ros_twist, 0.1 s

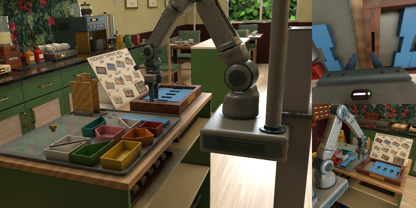R 479 -83 83, 0 0 -100, 1 -100 0, 44. Base. Camera -136 1302 493, 38 -88 -28, -92 -39 -4

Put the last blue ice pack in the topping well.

twist: {linear: {x: -0.015, y: 0.233, z: -0.009}, angular: {x: 0.00, y: 0.00, z: 0.00}}
gripper: {position: 0.044}
cmd_vel: {linear: {x: 0.000, y: 0.000}, angular: {z: 0.00}}
